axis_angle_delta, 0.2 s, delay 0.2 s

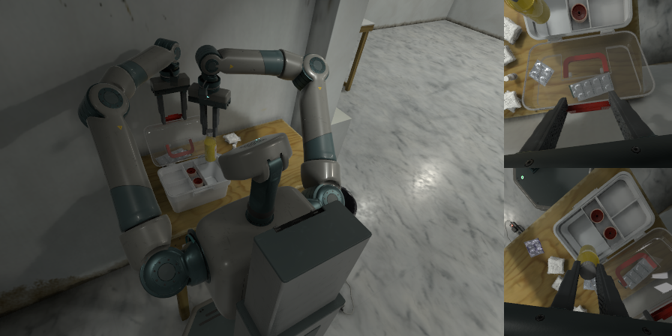R 491 -71 255, 0 -1 -100, 72 69 -1, 26. L 665 0 224, 0 0 -100, 1 100 0, 70. Base. Camera -324 303 903, 61 -43 -67, -51 -86 9

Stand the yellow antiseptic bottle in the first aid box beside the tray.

right position: -0.2 0.7 0.0; rotation: 0.44 -0.01 0.90 0.4; gripper: 1.8
left position: 0.0 0.0 0.0; rotation: -0.05 0.23 -0.97 0.1; gripper: 6.9
base: 0.0 0.0 0.0
